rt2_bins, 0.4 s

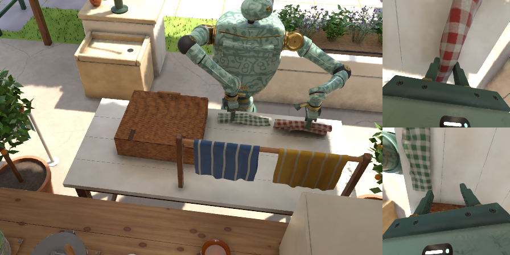R 416 -54 141, -1 6 -100, 95 33 1, 65. L 394 355 103, 1 0 -100, -100 -2 -1, 34. Base. Camera 1771 -70 1474, -67 -10 -73, -14 99 0

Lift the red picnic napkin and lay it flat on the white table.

0 129 128 136 135 125 137 104 129 123 136 124 129 135 187 128 128 128
